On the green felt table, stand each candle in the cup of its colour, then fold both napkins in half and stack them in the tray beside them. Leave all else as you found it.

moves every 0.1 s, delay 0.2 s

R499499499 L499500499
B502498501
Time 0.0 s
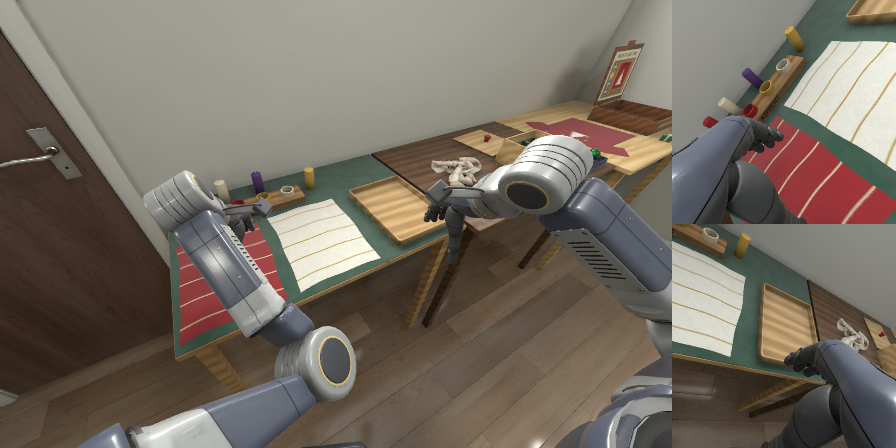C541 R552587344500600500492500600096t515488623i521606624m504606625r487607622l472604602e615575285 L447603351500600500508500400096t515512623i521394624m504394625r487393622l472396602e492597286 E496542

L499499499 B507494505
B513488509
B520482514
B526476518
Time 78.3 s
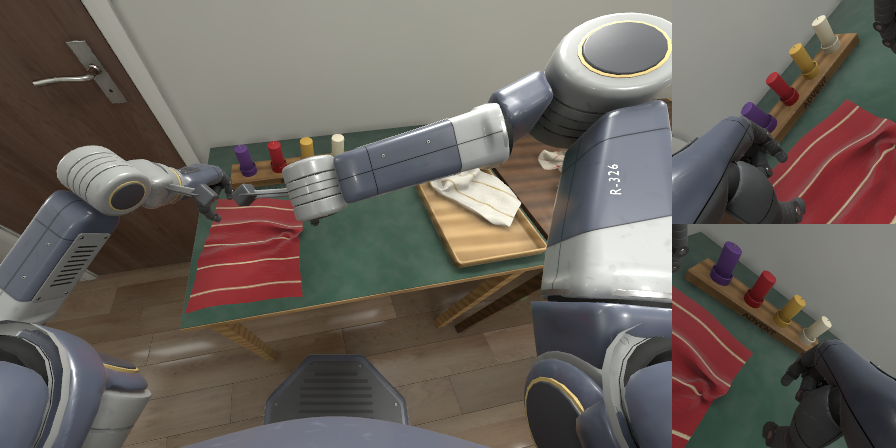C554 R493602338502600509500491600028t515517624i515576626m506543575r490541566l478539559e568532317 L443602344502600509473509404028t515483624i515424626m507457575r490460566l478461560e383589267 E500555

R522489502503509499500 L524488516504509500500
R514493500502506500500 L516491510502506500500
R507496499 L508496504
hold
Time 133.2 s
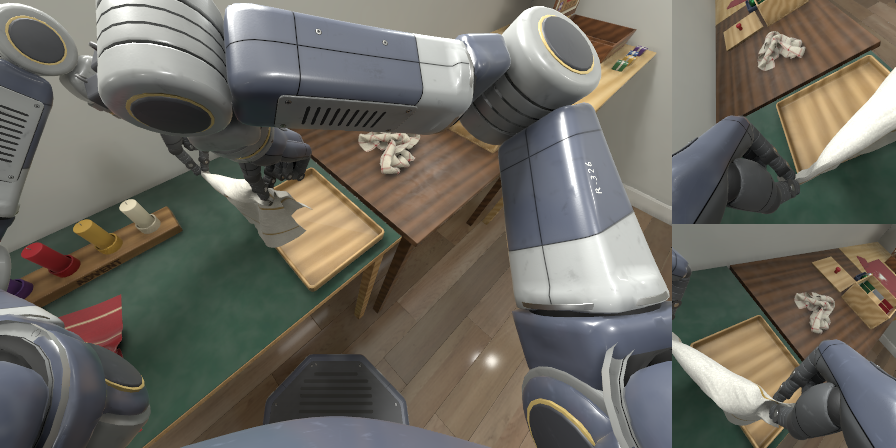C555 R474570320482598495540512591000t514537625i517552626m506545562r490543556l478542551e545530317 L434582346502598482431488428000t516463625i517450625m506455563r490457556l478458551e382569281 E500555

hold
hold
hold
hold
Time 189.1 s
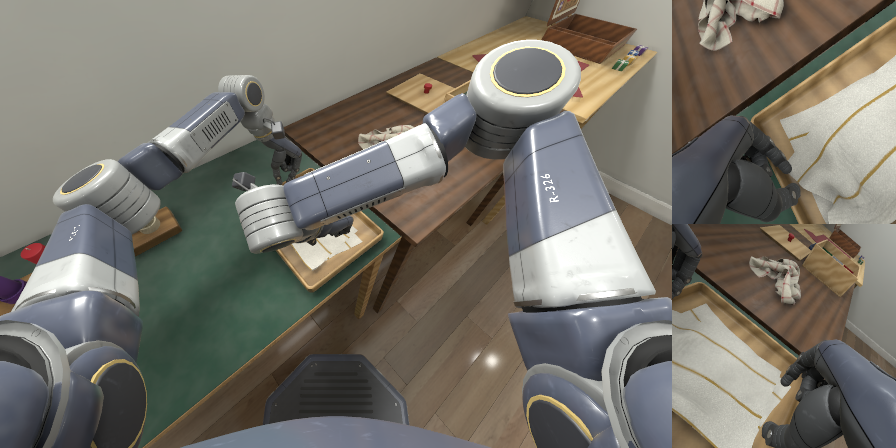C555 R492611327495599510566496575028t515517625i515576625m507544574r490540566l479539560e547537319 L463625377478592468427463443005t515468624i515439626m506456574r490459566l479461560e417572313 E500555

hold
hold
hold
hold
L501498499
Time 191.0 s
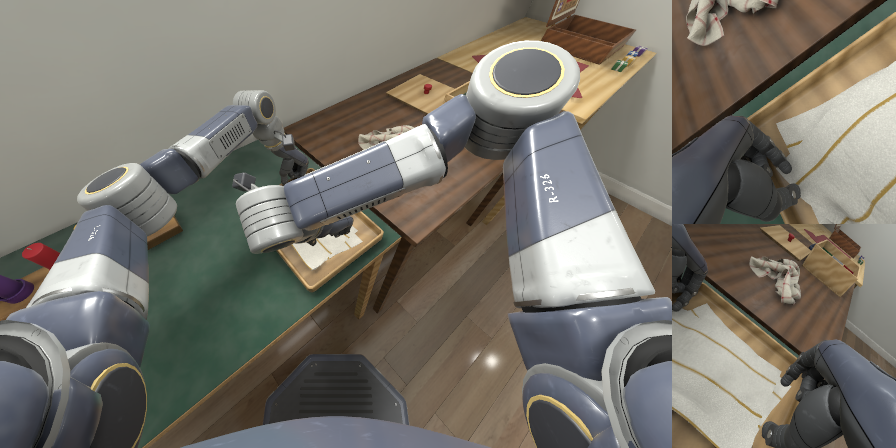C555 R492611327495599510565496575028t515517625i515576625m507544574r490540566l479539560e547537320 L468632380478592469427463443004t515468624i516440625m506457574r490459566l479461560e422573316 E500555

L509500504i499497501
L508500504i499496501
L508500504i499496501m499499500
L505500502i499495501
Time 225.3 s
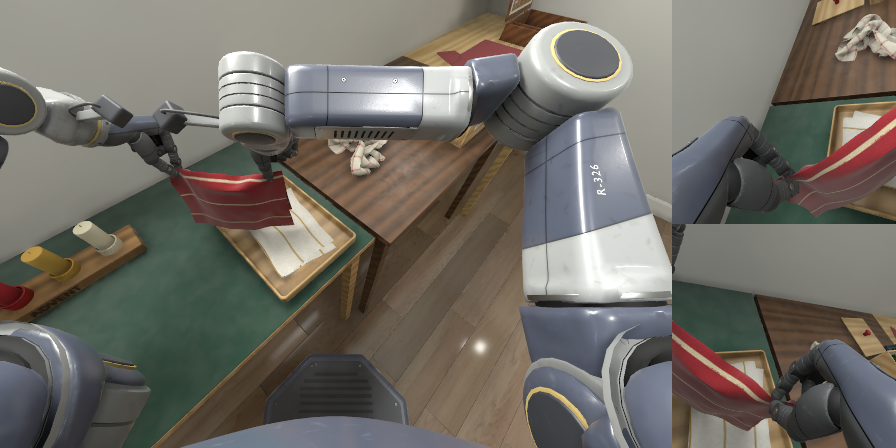C555 R468583342490600501492498600000t517539623i520553624m507545563r490543556l478542551e555533319 L421584345510600500487502401000t515463625i517449626m507455562r490457556l478458550e374565259 E500555

hold
hold
hold
hold
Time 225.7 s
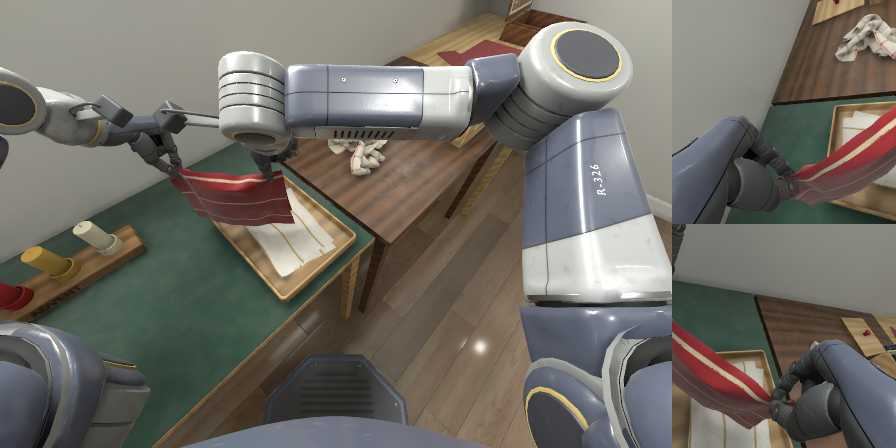C555 R468583342490600501492498600000t517539623i520553624m507545563r490543556l478542551e555533319 L421584345510600500487502401000t515463625i517449626m507455562r490457556l478458550e374565259 E500555

hold
hold
hold
hold
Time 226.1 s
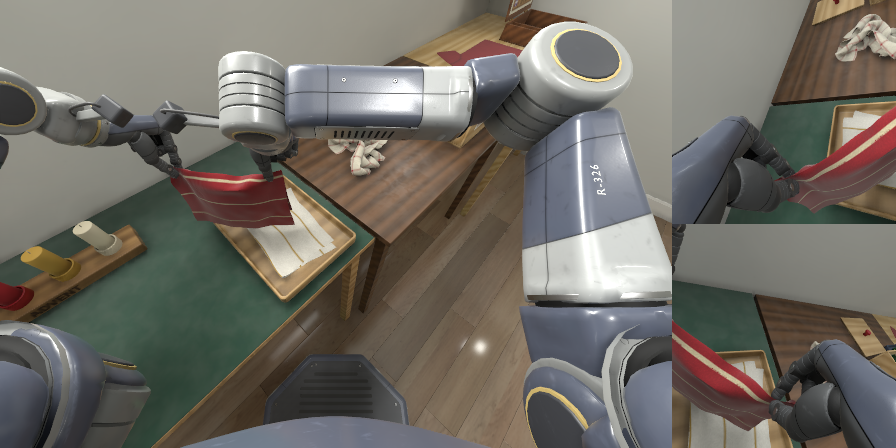C555 R468583342490600501492498600000t517539623i520553624m507545563r490543556l478542551e555533319 L421584345510600500487502401000t515463625i517449626m507455562r490457556l478458550e374565259 E500555

hold
hold
hold
hold
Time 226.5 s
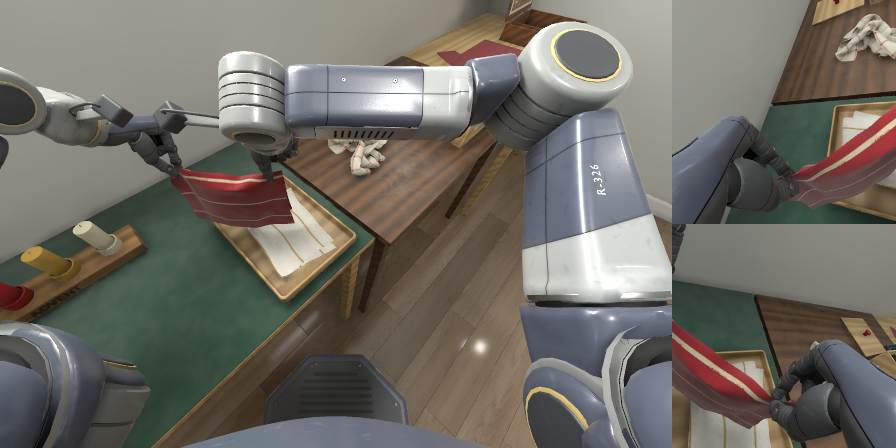C555 R468583342490600501492498600000t517539623i520553624m507545563r490543556l478542551e555533319 L421584345510600500487502401000t515463625i517449626m507455562r490457556l478458550e374565259 E500555

hold
hold
hold
hold
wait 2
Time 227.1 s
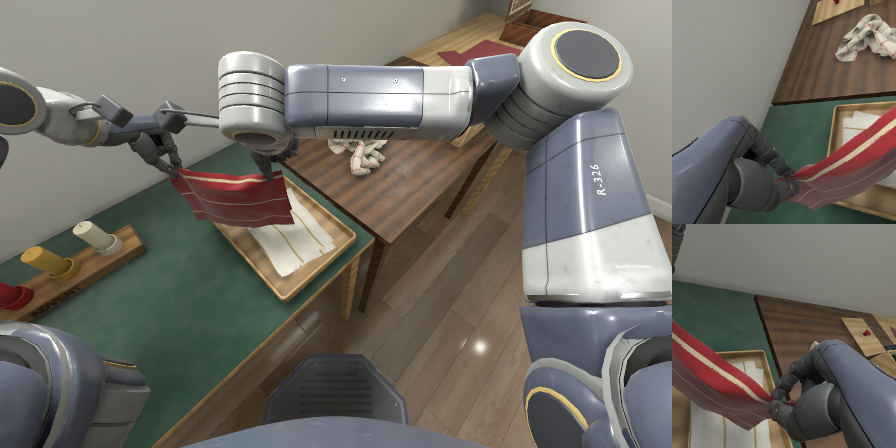C555 R468583342490600501492498600000t517539623i520553624m507545563r490543556l478542551e555533319 L421584345510600500487502401000t515463625i517449626m507455562r490457556l478458550e374565259 E500555

hold
R507494498501505500500 L508493506501504500500
R514489498502509501500 L516488513502509499500
R520488499502512501500e506501500 L524487520502512499500
R526490500502515500500e506505501 L531490525502515500500
R529494502502517500500e506499499 L536493529503517500500
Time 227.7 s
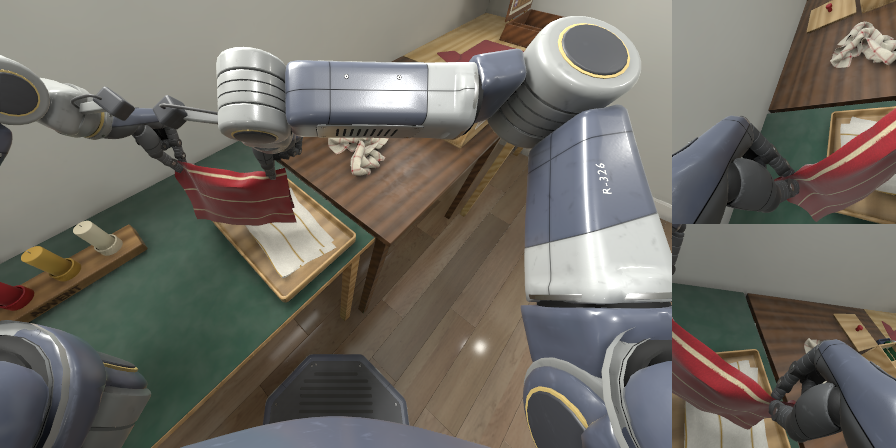C554 R473580342490599505504496600000t517539623i520553624m507545563r490543556l478542551e557532319 L427580351511599501476504403000t515463625i517449626m507455562r490457556l478458550e376564267 E500555

R529496503502518499500 L539496530503517499500
R528498502502518499500 L540498529502517499500
R527500503502518499500 L540500528502517498500e522499537
R524502503502516499500e503493497 L538502526503515498500
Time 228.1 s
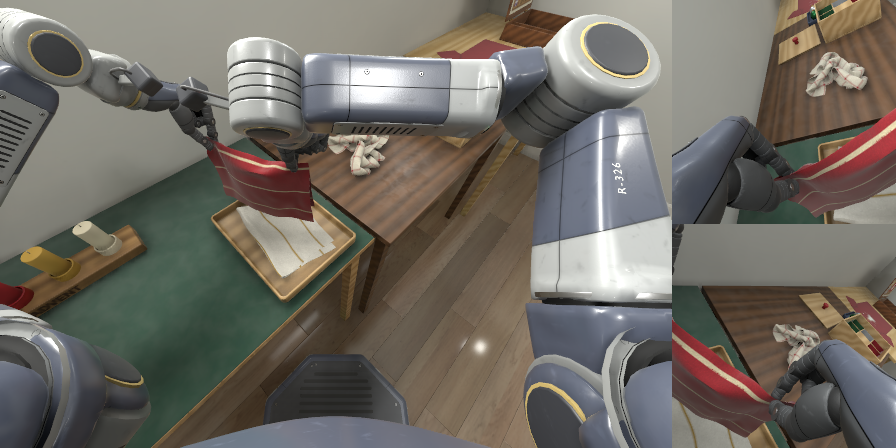C555 R486578344492599510530493595000t517539623i520553624m507545563r490543556l478542551e560531318 L443578365512599501452507413000t515463625i517449626m507455562r490457556l478458550e383563285 E500555

R520504502502515499500e501493497 L534504523503514499500
R516506501502513499500e498498499 L529505518502512499500
R512508501502511498500 L524507514502510498500
R509511500501508499500 L517511510502508499500
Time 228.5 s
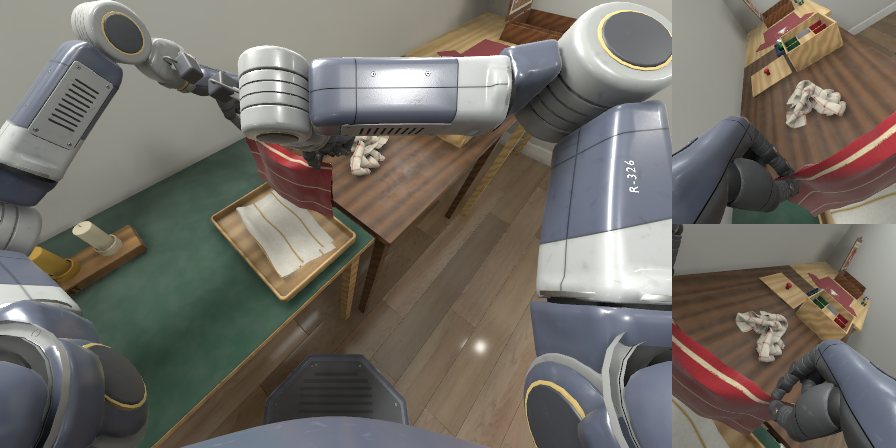C555 R495580345496599515551489585000t517539623i520553624m507545563r490543556l478542551e560529317 L458580375514599501434510426000t515463625i517449626m507455562r490457556l478458550e393563298 E500555

R505514499500506500500 L511513506501505500500
R501516498 L505516502500503500500
R498519496 L500519498
R494521493 L494521493
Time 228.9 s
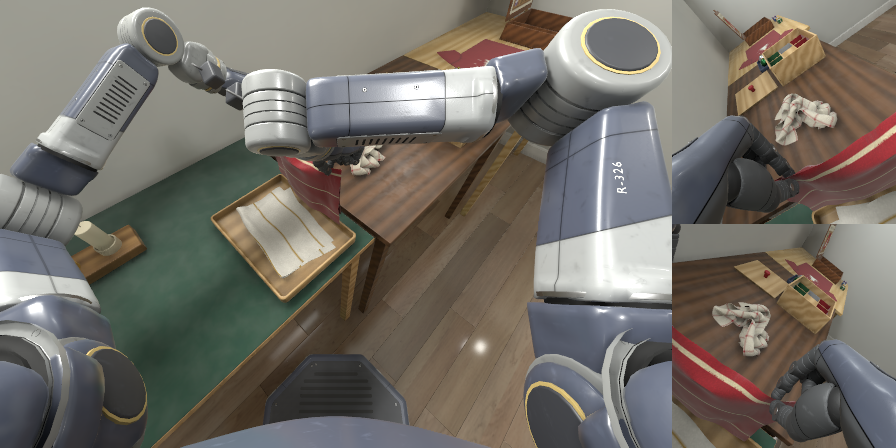C555 R497585345499599516559488580000t517540623i521553624m507545563r490543556l478542551e559532318 L463585379515599501428512432000t515463625i517449626m507455562r490457556l478458550e397567301 E500555

R490522489e486510504 L490522488
R487523485500500500500e482504502 L487523485
R486524483e479499500 L485523484
R485524483499500501500e477499499 L484524483499500501500
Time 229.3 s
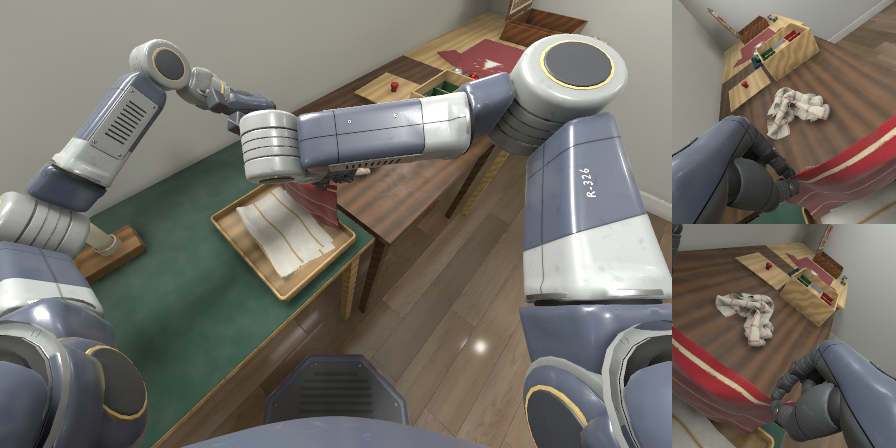C555 R493595342499599516559488580000t517540623i521553624m507545563r490543556l478542551e553536319 L460595375515599501427512432000t515463625i517449626m507455562r490457556l478458550e393575295 E500555

R484523483e477506500 L484524482
R484524482499500501500e477513501 L484524482499501501500
R484525481498500501500 L484524482499501501500
R483524482 L484524482499500501500e492513478
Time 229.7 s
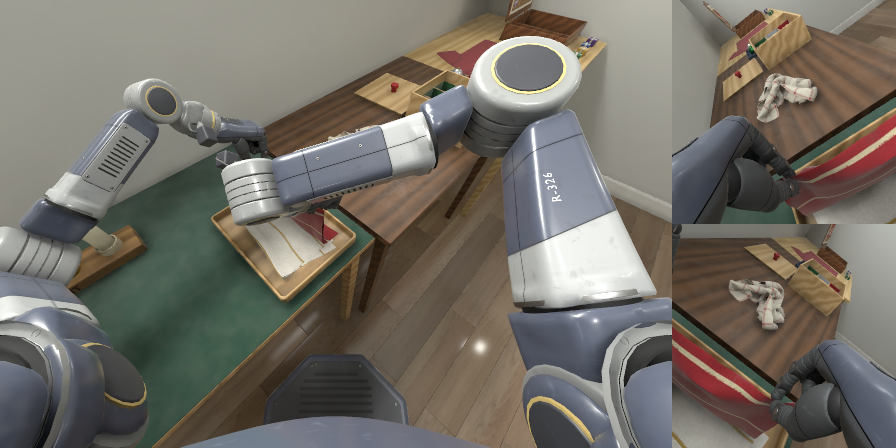C555 R486606335498599515559489580000t517540623i521553624m507545563r490543556l478542551e543538320 L453606368515599500427511432000t515463625i517449626m507455562r490457556l478458550e389582286 E500555

R483523482499500501500 L484523482499500501500
R484522482 L484521482499500501500
R485521482499500501500 L484520482499500502500
R486519483 L485518483
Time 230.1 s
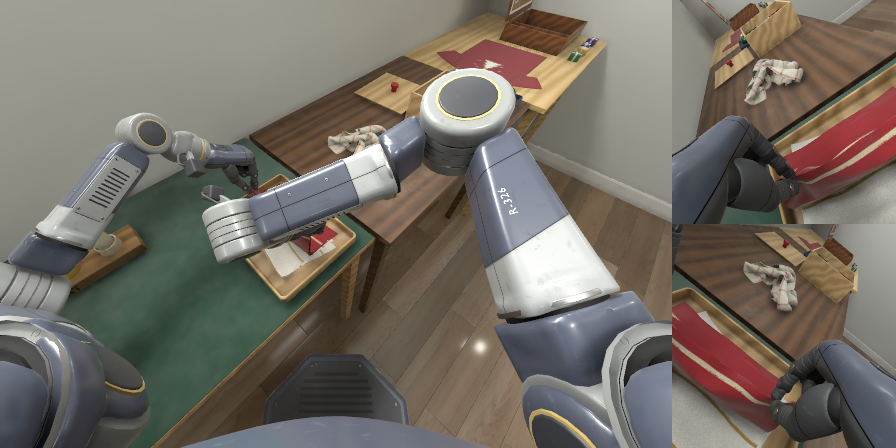C555 R478618326497599513559491580000t517540623i521553624m507545563r490543556l478542551e533546319 L444618360513599498427509432000t515463625i517449626m507455562r490457556l478458550e387588276 E500555

R486516484499499501500e482511495 L486517484499500501500
R487514486e482509494 L487514486
R488512487499500501500e486509495 L488512487499501501500
R490510488e487509495 L490510488
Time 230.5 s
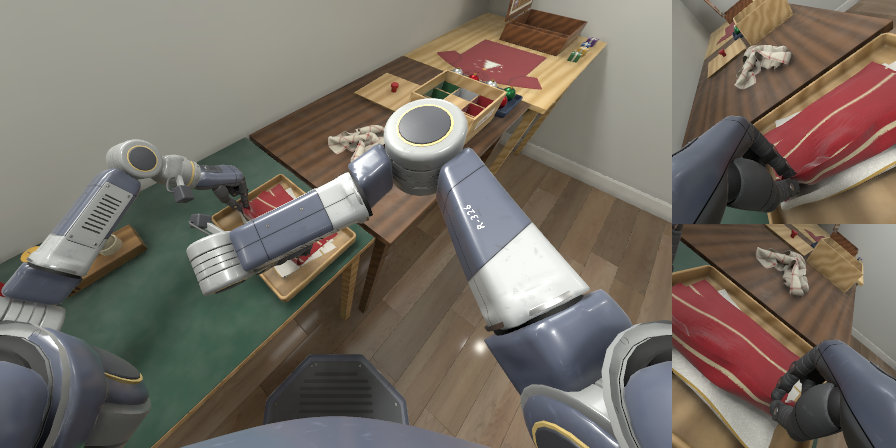C555 R472625320496599511558493581000t517540623i521553624m507545563r490543556l478542551e525552317 L438625354512599497427507432000t515463625i517449626m507455562r490457556l478458550e386593268 E500555

R492507490499500501500 L492507490499500501500
R496504495 L496503494
hold
R501499499
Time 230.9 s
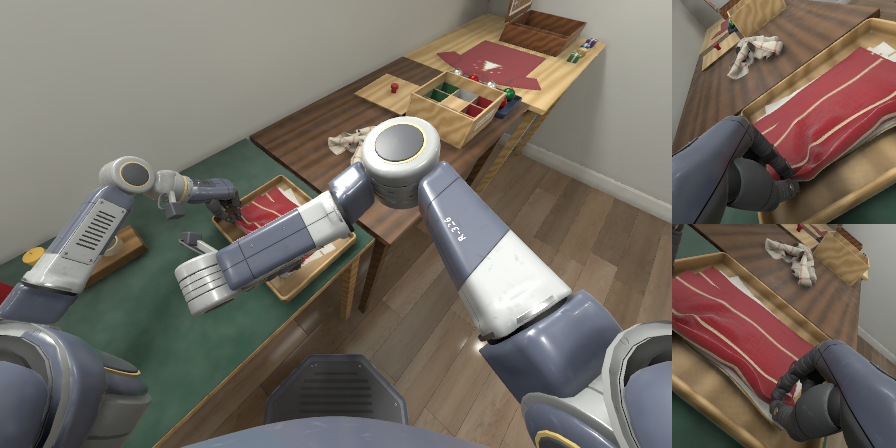C554 R468630316495599510559494581000t517540623i521553624m507545563r490543556l478542551e521556315 L434630349511599496426505433000t515463625i517449626m507455562r490457556l478458550e386595263 E500555

L501499500
hold
hold
R504495503 L505495503
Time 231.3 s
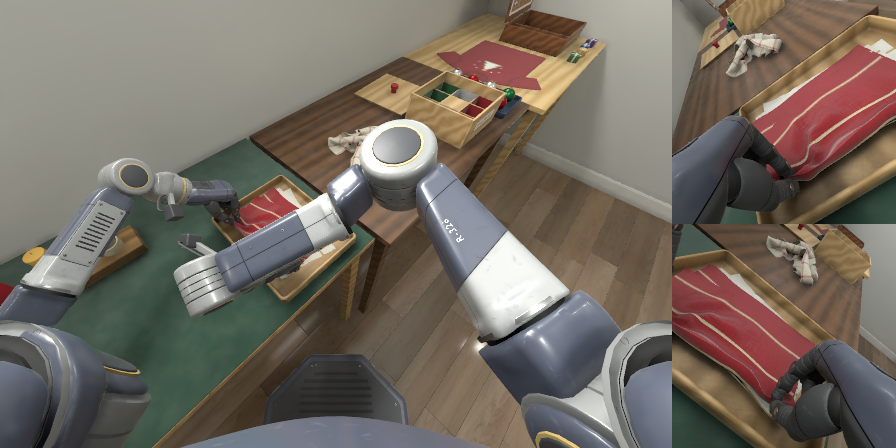C554 R467630316495599510559495581000t517540623i521553624m507545563r490543556l478542551e521556315 L433630349511599496426505433000t515463625i517449626m507455562r490457556l478458550e386595263 E500555

R509490508 L510491508
R514484512 L514486512
R517479515501500500500 L517482515501500500500
R519475517e522480506 L519478518e500487524
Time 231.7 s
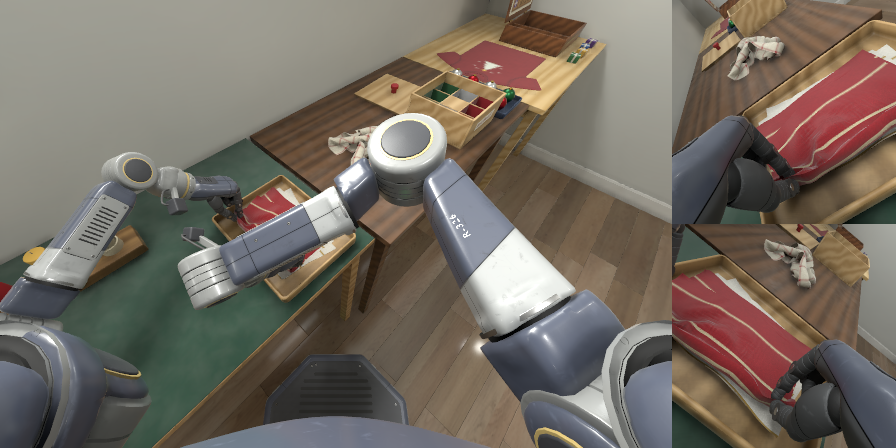C555 R472625320495599510559495581000t517540623i521553624m507545563r490543556l478542551e525553317 L438626353511599496426505433000t515463625i517449626m507455562r490457556l478458550e386593268 E500555

R520473518501500499500e523478504 L521476519501500499500e502485527
R520472519501500499500e524480503 L522475519501499499500e505485527
R520472519501500499500 L521475519501499499500e507485526
R521473518501500499500 L521476519502500499500e509485526
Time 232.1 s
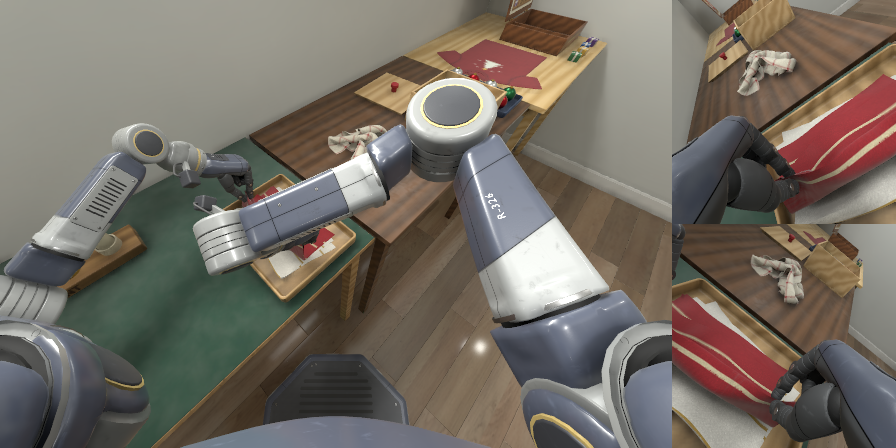C555 R479614327496599512559493581000t517540623i521553624m507545563r490543556l478542551e536543319 L446616361512599497427507432000t515463625i517449626m507455562r490457556l478458550e387586279 E500555

R520474517 L521477519
R518476517502500499500 L520479517501500499500
R517478516 L518480516
R515481513501501499500 L516482514501500499500
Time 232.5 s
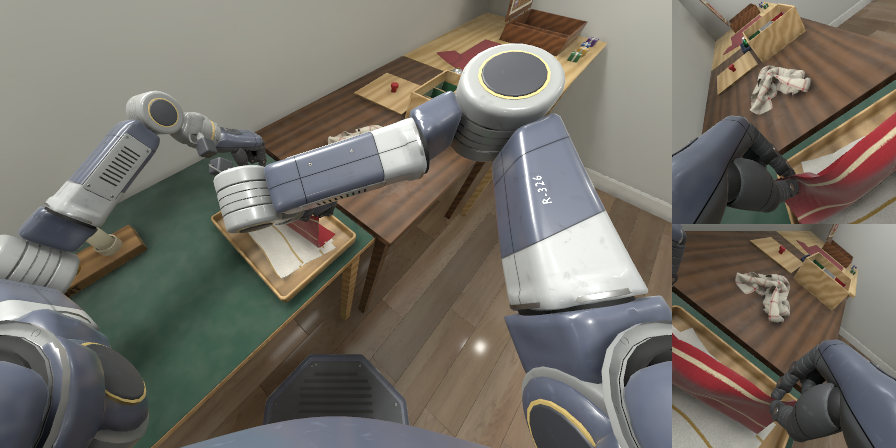C555 R487603336497599513558491581000t517540623i521553624m507545563r490543556l478542551e546536319 L454606370513599498427509432000t515463625i517449626m507455562r490457556l478458550e391580290 E500555

R513484511 L514485511
R510488508501500500500 L510489508
R507492505 L508492506501500500500
R504496502e503495498
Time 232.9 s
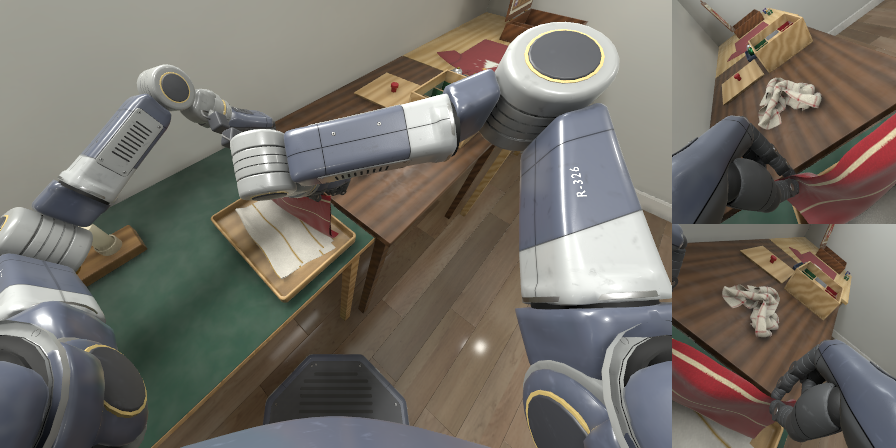C555 R493595341498599514559490580000t517540623i521553624m507545563r490543556l478542551e553532318 L460599376514599499427510433000t515463625i517449626m507455562r490457556l478458550e395575297 E500555

L502498500
hold
hold
hold
